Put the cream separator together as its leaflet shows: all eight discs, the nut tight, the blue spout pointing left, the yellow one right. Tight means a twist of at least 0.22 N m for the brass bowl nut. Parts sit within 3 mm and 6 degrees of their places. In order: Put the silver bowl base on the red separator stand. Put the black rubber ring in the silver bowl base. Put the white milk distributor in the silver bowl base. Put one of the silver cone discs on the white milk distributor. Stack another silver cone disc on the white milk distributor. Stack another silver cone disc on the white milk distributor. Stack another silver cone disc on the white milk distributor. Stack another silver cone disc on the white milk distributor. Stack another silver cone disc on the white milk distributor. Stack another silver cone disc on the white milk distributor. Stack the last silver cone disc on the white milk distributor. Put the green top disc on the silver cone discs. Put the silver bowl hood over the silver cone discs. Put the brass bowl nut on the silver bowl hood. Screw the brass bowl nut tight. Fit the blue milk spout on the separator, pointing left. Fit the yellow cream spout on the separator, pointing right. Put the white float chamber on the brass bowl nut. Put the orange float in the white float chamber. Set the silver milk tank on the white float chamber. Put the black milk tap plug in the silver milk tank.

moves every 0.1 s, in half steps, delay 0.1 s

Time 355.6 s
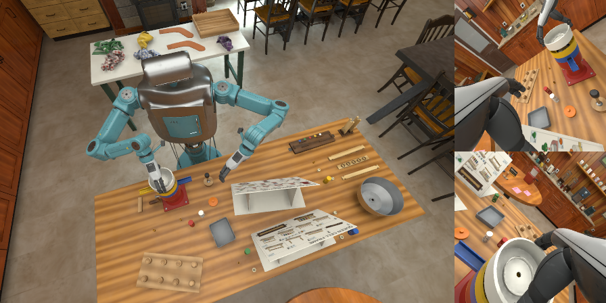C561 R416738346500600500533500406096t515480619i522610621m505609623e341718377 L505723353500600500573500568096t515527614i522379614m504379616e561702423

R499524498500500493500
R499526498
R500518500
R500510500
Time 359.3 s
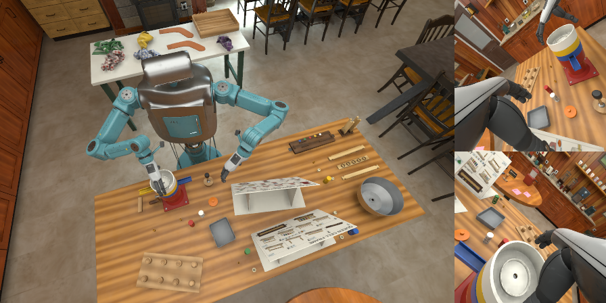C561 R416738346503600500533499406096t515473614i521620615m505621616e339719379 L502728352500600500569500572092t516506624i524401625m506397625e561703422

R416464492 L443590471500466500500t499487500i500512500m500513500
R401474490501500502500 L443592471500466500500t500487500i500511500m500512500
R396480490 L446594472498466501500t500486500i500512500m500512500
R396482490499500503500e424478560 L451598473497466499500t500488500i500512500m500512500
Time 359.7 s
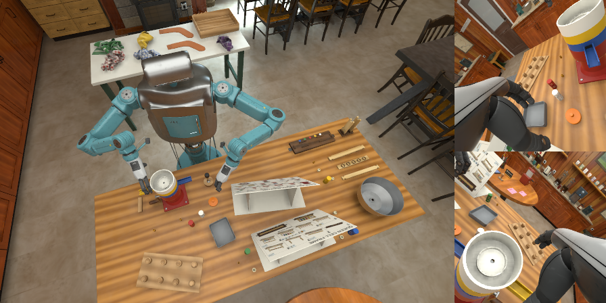C561 R400730345503600500533499406096t515473614i521620615m505621616e327715385 L491746346500600501551499586060t515489624i524416625m506413625e556710415

R395484488e429476564 L458602476499464498500t500490500i500512500m500512500e462548464
R395484488 L462604479500464500500t500497500i500505500m500512500
R396484490501500502500 L465604481498466501500t500498500i500504500m500505500
R401484490 L470604485497466499500t500501500i500501500
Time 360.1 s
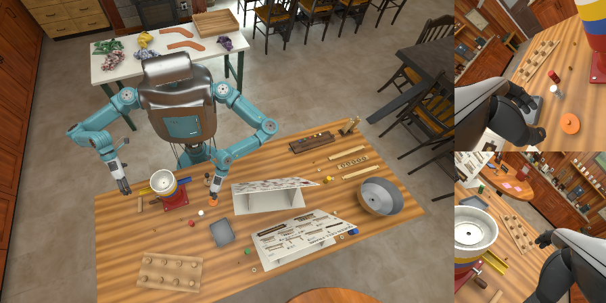C561 R378726342502600500534499406096t515473614i521620615m505621616e312711398 L482767341500600501527499596033t515477624i524430626m506428625e548721407

R415486490499500503500 L476590487499470498500t500494499i500505499m500501499
R433490494 L479570489500478500500t500499500i500501500m500502500
R463494497 L490542495500488500500t500496499i500503499
R487498498 Lt501488498i499505499m500506499
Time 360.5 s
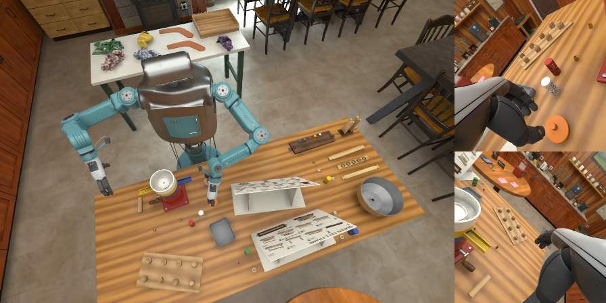C561 R360723341500600500534500406096t515473614i521620615m505621616e305707409 L476785338500600500507500600027t515474624i524433625m506430625e539732404

Lt500499500i500501500m500501500
Lt500503501i500497501
hold
L500516500
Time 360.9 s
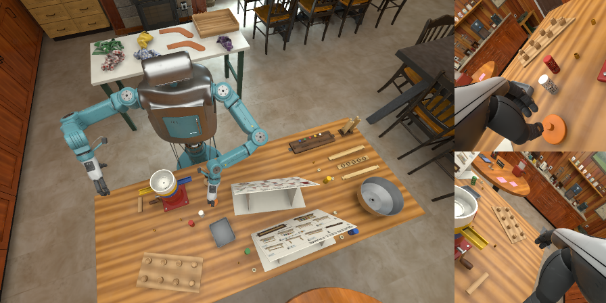C561 R358723340500600500534500406096t515473614i521620615m505621616e304707410 L476787338500600500505500600022t515471624i523434625m506433625e538734404

L500542500
L501558502e491518505
L500556500
L498540501
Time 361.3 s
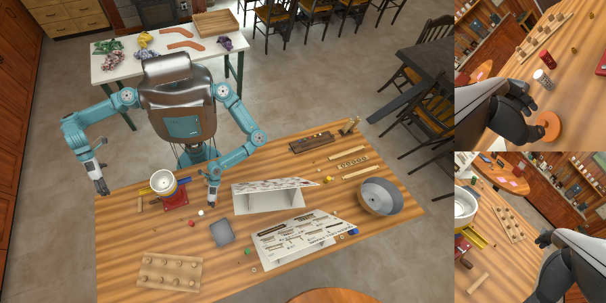C561 R358723341500600500534500406096t515473614i521620615m505621616e304707410 L476794338500600500505500600027t515474624i523432626m506432625e537736405

L498520501
hold
hold
Lt500495500i500505500m500504500
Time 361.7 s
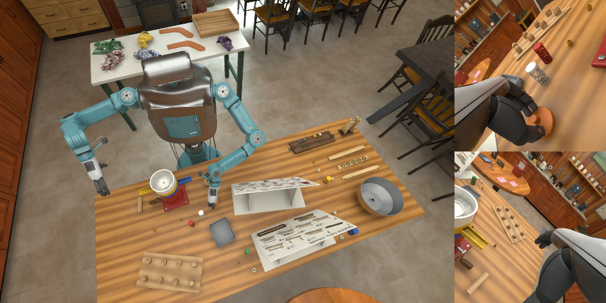C561 R358723341500600500534500406096t515473614i521620615m505621616e304707410 L476800338500600500505500600027t515474624i523432626m506432625e536738406

hold
Lt500495500i500506500m500504500
Lt500496500i500506500m500504500
Lt500496500i500506500m500504500
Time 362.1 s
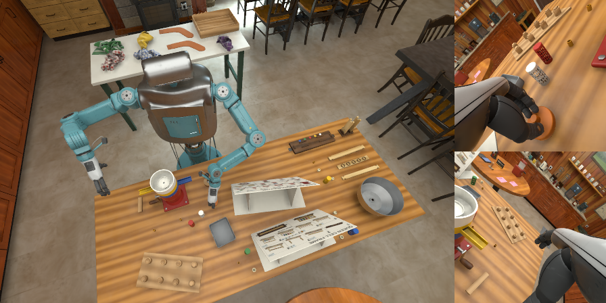C561 R358723341500600500534500406096t515473614i521620615m505621616e304707410 L476800338500600500505500600017t515470624i523437626m506436625e536738406

Lt500496500i500505500m500504500
Lt500498500m500504500
Lm500499500
Lt500495499i500503499m500500499
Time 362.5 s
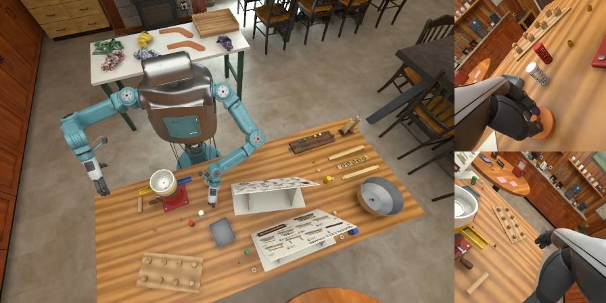C561 R358723341500600500534500406096t515473614i521620615m505621616e304707410 L476800338500600500505500600010t515467625i524442626m506441625e536738406

Lt501492497i499504498m500502499
hold
Lt501494498i499504499
Lt501496499i500504499m500501500
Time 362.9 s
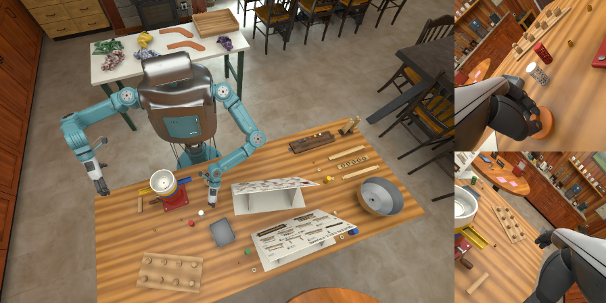C561 R358723341500600500534500406096t515473614i521620615m505621616e304707410 L476800338500600500505500600007t515465624i523443625m506442624e536738406

hold
hold
Li499503499
L500496500
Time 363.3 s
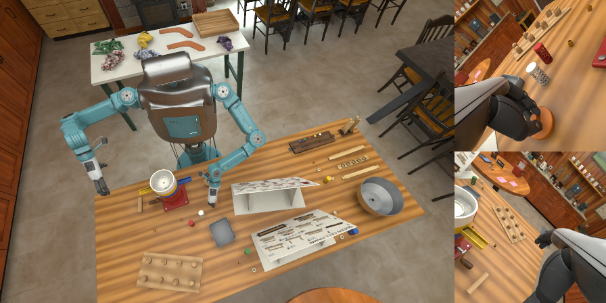C561 R358723341500600500534500406096t515473614i521620615m505621616e304707410 L476800338500600500505500600007t515465624i524444625m506442624e536738406

L500476500500508500500
L499448498500516500500
L488422500500526500500
L476406503500532500500e517448482
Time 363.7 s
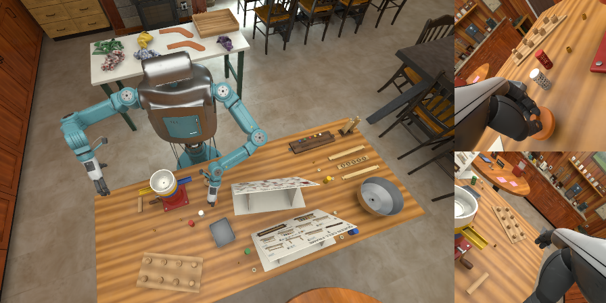C561 R358723341500600500534500406096t515473614i521620615m505621616e304707410 L475793338500600500513500599007t515465624i524444625m506442624e538736405

L461402505500536500500
L452404506500536500500
L446408507500534500500t501494499m500501499
L446408507502534499500t501495499
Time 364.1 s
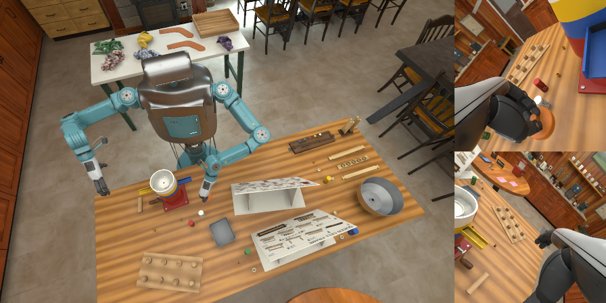C561 R358723341500600500534500406096t515473614i521620615m505621616e304707410 L467772339500600499538501593007t515465624i524444625m506442624e539726401

L444408508502536499500t500496499
L444408508501536502500
L444410508501534502500e472450465
L446410507500534500500t501496499
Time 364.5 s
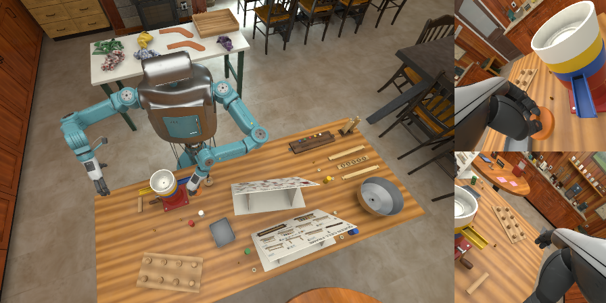C561 R358723341500600500534500406096t515473614i521620615m505621616e304707410 L455753341500600500560500580007t515465624i524444625m506442624e535717394

L445410505500534500500
L440412508500536500500
L428426508500536500500
L416446511500534500500
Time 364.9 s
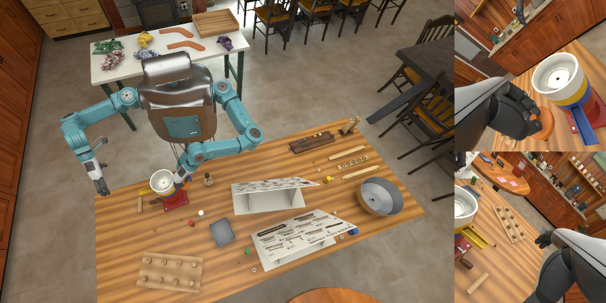C561 R358723341500600500534500406096t515473614i521620615m505621616e304707410 L443734343500600499579500562007t515465624i524444625m506442624e527707387

L403472514501534502500
L401492513501534502500
L413502510500528500500
L432504508500522500500
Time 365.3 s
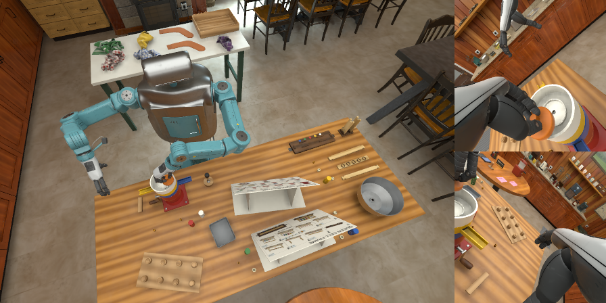C561 R358723341500600500533500406096t515473614i521620615m505621616e304707410 L423729345500600500591500541007t515465624i524444625m506442624e511703380

L464502506498512501500
L488502503
hold
hold
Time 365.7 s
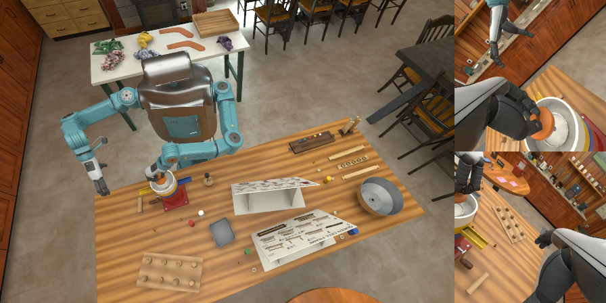C561 R358723341500600500534500406096t515473614i521620615m505621616e304707410 L416730346500600500594500533007t515465624i524444625m506442624e503703379

hold
L502526499505500504500e508512502
L504550500509500507500
L504558500
L503548501t501497499i500502499
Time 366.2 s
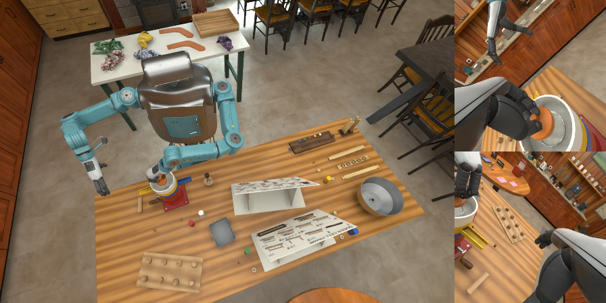C561 R358723341500600500534500406096t515473614i521620615m505621616e304707410 L416735347498600503594501534007t515465624i524444625m506442624e504706379

L499530503t500499500i500501500
Lt500501500i500499500m500499500
L500502500t500501500i500499500m500498500
Lt500502500i500498500m500497500
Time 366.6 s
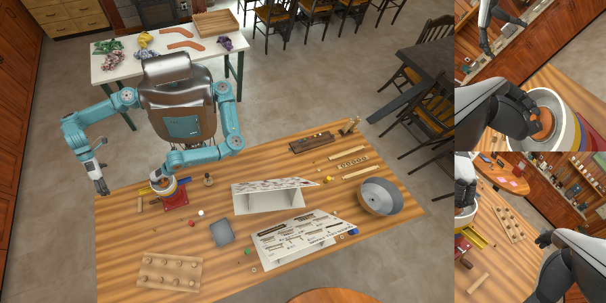C561 R358723341500600500534500406096t515473614i521620615m505621616e304707410 L417742347497600504594502534008t515466624i524443626m506442624e505711380

Lt500503500i500497500m500497500
Lt500506500i500492500m500494500
Li500492500m500495501
Lm500496501
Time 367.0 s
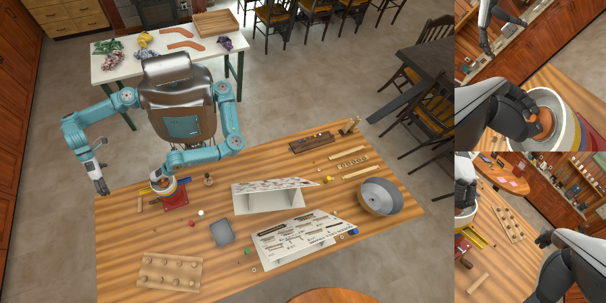C561 R358723341500600500534500406096t515473614i521620615m505621616e304707410 L417742347497600504594502534015t514469624i524440625m506438624e505711380

Lt501502500m500498501
hold
hold
hold
L500472500500490500500t500503500i500497500m500497500
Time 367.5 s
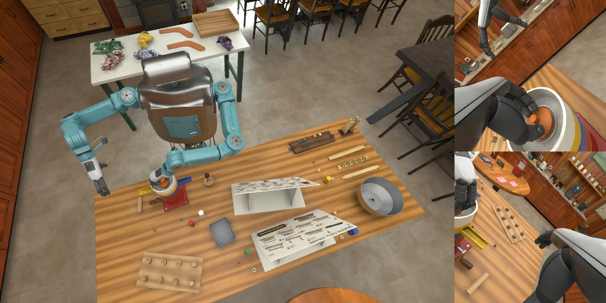C561 R358723341500600500534500406096t515473614i521620615m505621616e304707410 L417742347497600503594502534024t515473624i524434625m506434625e505710380

L503446501502482499500t500507500i500493500m500493500
L523440503502476499500
L548452506500474500500
L580470508500470500500
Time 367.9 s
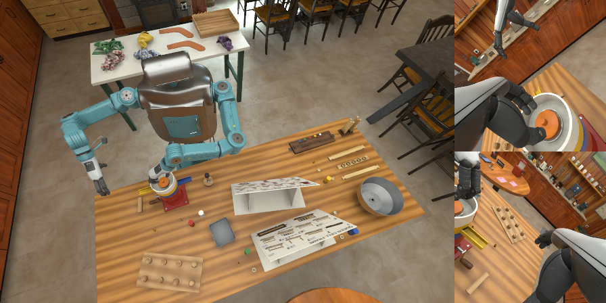C561 R358723341500600500534500406096t515473614i521620615m505621616e304707410 L420732347497600504589501546036t515479624i524427625m506428625e506706379

L601486512501468497500
L608496512501466497500e592492536
L609500514502464499500
L609502514502464499500
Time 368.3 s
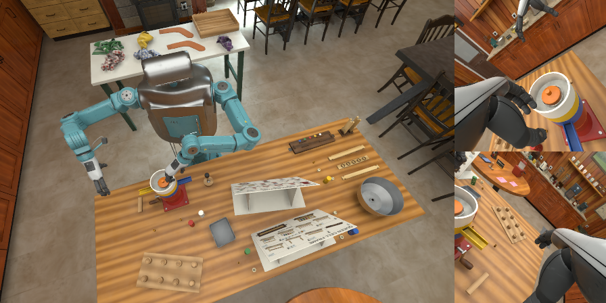C561 R358723341500600500534500406096t515473614i521620615m505621616e304707410 L440729349497600503575501566037t515480624i524427625m506427625e523704385

L609502514502464496500
L609502514502464496500
L609502514501466497500
L609502514501466497500
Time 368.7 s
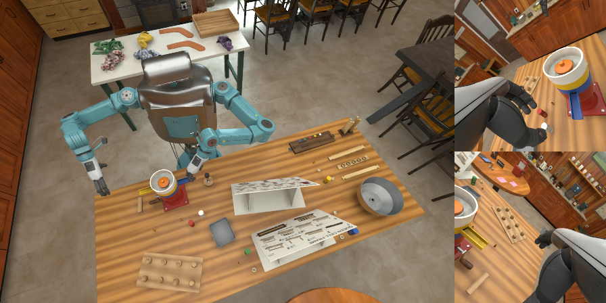C561 R358723340500600500534500406096t515473614i521620615m505621616e304707410 L463729352497600503555499583037t515480624i524427625m506427625e541704396

L610502513501464497500
L609502514502464499500e557488575
L609502514502464499500
L609502514501464497500
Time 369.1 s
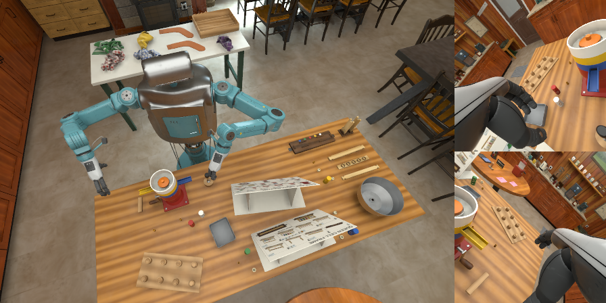C561 R358723341500600500534500406096t515473614i521620615m505621616e304707410 L487730355497600502532499595037t515480624i524427625m506427625e555703411

L609502514501466497500
L609502511501466497500
L609502511501464497500
L609502514501464497500
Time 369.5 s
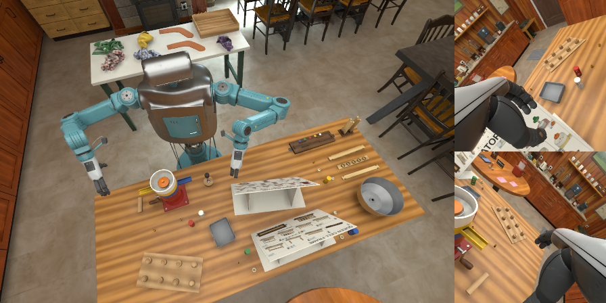C561 R358723341500600500534500406096t515473614i521620615m505621616e304707410 L510730358498600502507498600037t515480624i524427625m506427625e563701428

L609502514501464497500
L609502514499464498500
L609502514500464500500
L609500514502464499500
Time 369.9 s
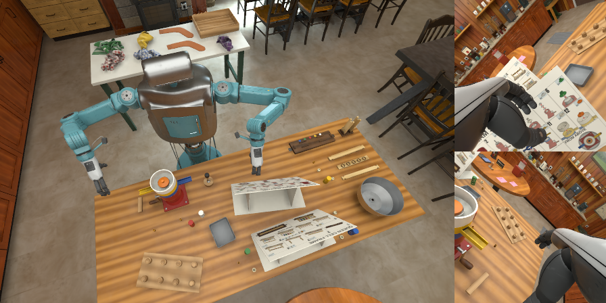C561 R358723341500600500534500406096t515473614i521620615m505621616e304707410 L533731360498600501480499598037t515480624i524427625m506427625e567699443

L609502514501464497500
L608502512501464497500
L609502514499464498500
L610502513499464498500
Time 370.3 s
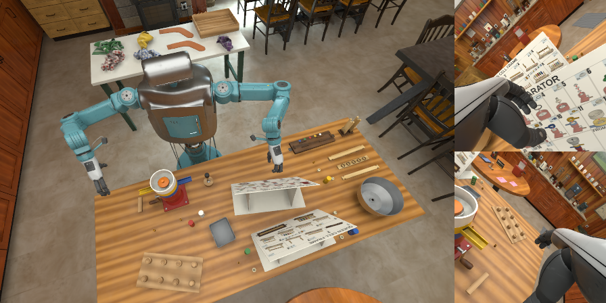C561 R358723341500600500534500406096t515473614i521620615m505621616e304707410 L556731363498600502455498589037t515480624i524427625m506427625e567697452

L610502513499464498500
L608502512501466497500
L609502514501466497500
L609500514499464498500
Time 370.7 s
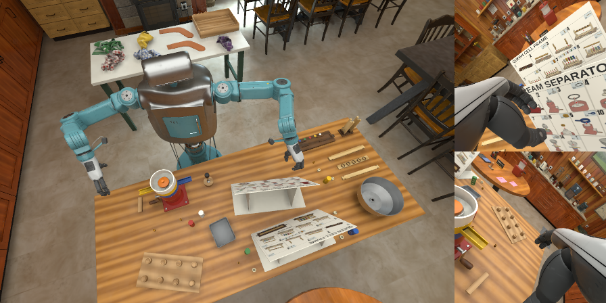C561 R358723341500600500534500406096t515473614i521620615m505621616e304707410 L579732366499600501434498575037t515480624i524427625m506427625e567696456

L609502514499464498500
L609504514499464498500
L605504512501464497500
L592504510501470497500
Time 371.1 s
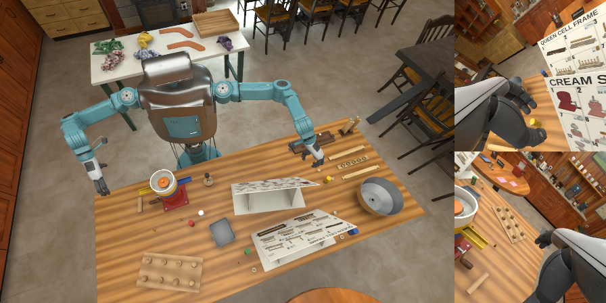C561 R358723341500600500534500406096t515473614i521620615m505621616e304707410 L602732369499600500417499555038t515480624i524427625m506427625e567697454

L572506508499476498500
L541504506499486498500
L514500501
hold
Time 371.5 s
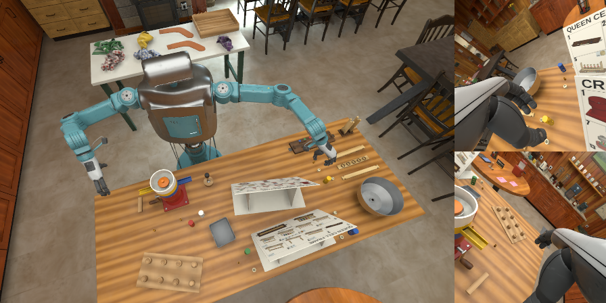C561 R358723341500600500534500406096t515473614i521620615m505621616e304707410 L615733370499600500409499542038t515480624i524427625m506427625e567699448

hold
hold
B500502500
B499508498
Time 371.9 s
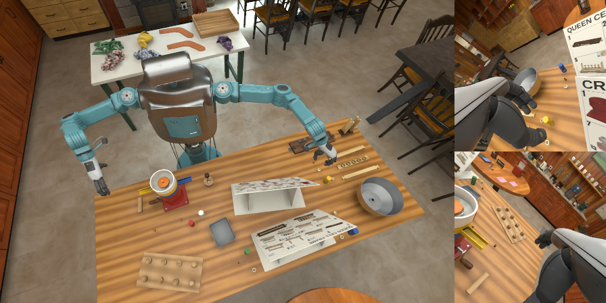C561 R358723341500600500534500406096t515473614i521620615m505621616e304707410 L615733370500600500409500543038t515480624i524427625m506427625e567699448

L500502500 B497516495
B496524493
B495531491
B494539488
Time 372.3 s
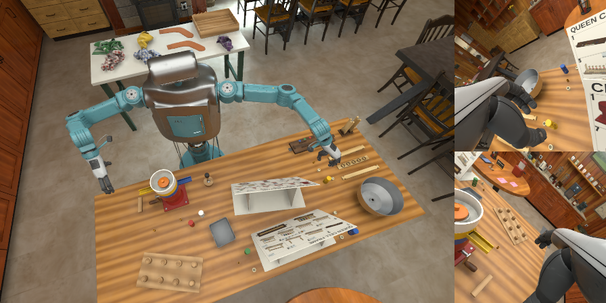C561 R364723344500600500532500405096t515473614i521620615m505621616e310707413 L621733369500600500410500544038t515480624i524427625m506427625e573699448

B492545486
B491551485
B491556484
B491561482
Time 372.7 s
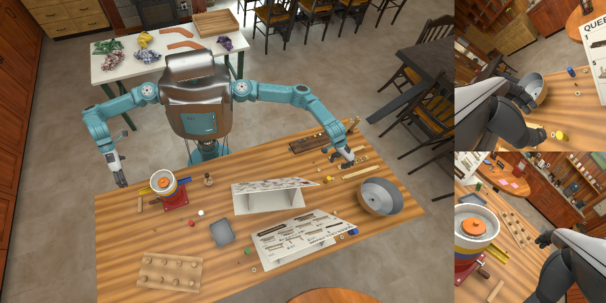C561 R379723352500600500528500404096t515473614i521620615m505621616e327707423 L637733366500600500412500548038t515480624i524427625m506427625e591699446

B490565481
B490567480
B490568480
B489569479
